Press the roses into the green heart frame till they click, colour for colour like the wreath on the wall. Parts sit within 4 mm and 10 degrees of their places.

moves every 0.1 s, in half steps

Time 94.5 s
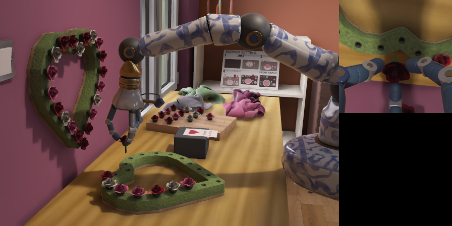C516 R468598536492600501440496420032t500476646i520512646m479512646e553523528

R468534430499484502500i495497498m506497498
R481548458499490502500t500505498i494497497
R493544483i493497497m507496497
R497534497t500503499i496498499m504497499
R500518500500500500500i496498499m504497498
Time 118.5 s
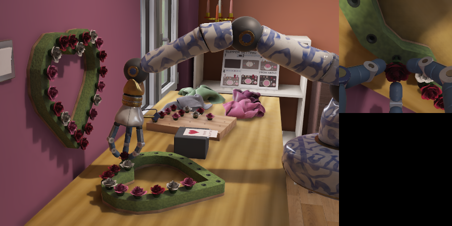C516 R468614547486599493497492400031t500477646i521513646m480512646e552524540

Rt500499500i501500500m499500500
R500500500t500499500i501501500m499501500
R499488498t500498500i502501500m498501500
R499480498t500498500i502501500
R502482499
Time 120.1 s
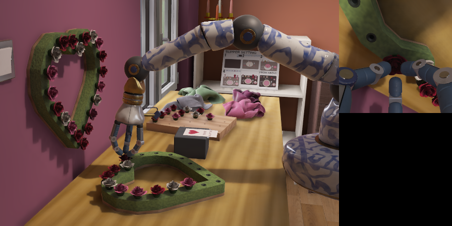C516 R468612547486599493497492400014t500485645i514509645m488507645e552523540

R498536501t500503499i496497499m504498498e491518492
R496536499e493518496
Re494516500
hold
hold
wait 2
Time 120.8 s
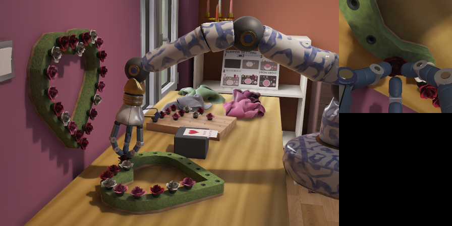C516 R468613547485599493497492400013t500486645i513510644m488507644e552524539

hold
R501508502t500501500i499497500m501500500
R501482504t500492501i507501502m493504501
R507462517500506500500t500483501i516507502m485509502
R519448534501512502500t500480501i518509502m482511502
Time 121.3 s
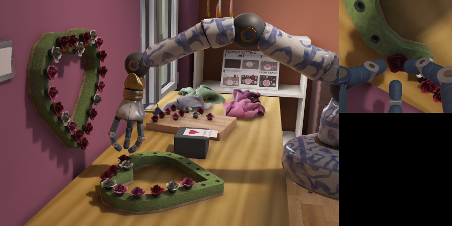C516 R469608549486599493494492400033t500474646i521512646m480512646e553521540

R534464563500520500500
R544486587499526498500
R550496600500530500500
R550498602500532500500i501501500
R550500602500532500500
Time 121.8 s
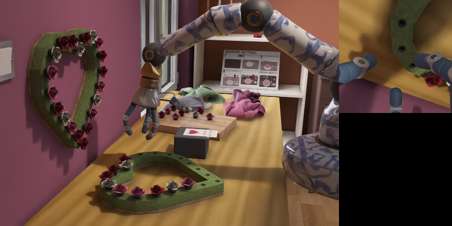C516 R481604572484599497470492405055t500465646i531518646m470518647e560511547

R550502602501532498500
R552500601501532498500e513490527
R552500601499532498500
R550500602500532500500
R551500604500532500500
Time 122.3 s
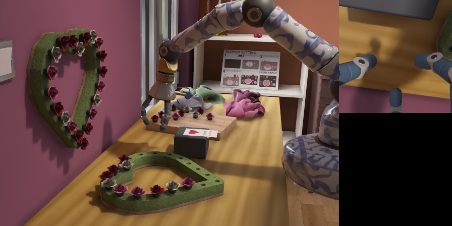C516 R492605596485599500446492416055t500465646i531518647m470518647e564508556

R552500601502532499500
R552502601502532499500
R550502602500532500500
R550500600500532500500e504516539
R550500602500532500500
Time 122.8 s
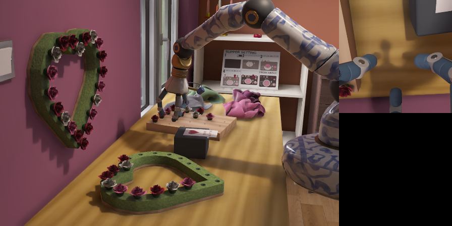C516 R507605626486599505422492438055t500465646i531518647m470518647e566510567

R549500598500532500500
R552500601500532500500
R550500602502532499500
R550500600502532499500
R550502600500532500500
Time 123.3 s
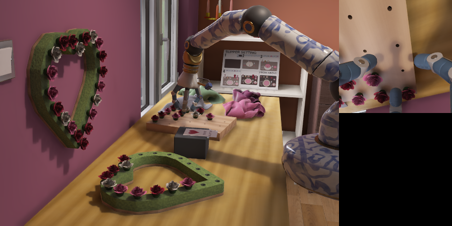C516 R520605652488599509407492463055t500465646i531518647m470518647e569517581

R550500600500530500500
R550502600500530500500
R544508589500528500500
R537514574502524499500
R526522551502516499500
